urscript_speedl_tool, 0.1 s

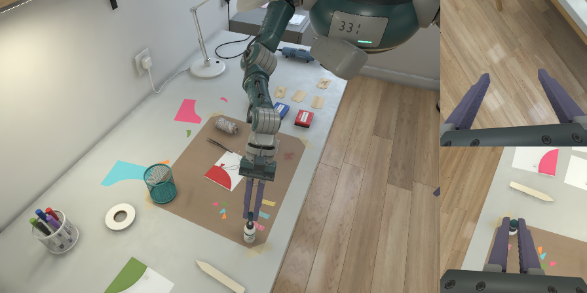R 47 626 361, -15 83 -54, -96 0 27, 12. L 514 591 350, -46 85 -26, -56 -5 83, 80. Camera 1533, -3 73 68, 100 4 0

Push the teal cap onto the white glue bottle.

speedl(in_tool([-0.025, -0.001, 0.035, 0.00, 0.00, 0.00]), a=5) # right
rq_move(255) # right
speedl(in_tool([0.000, 0.000, 0.000, 0.00, 0.00, 0.00]), a=5) # left
rq_move(0) # left
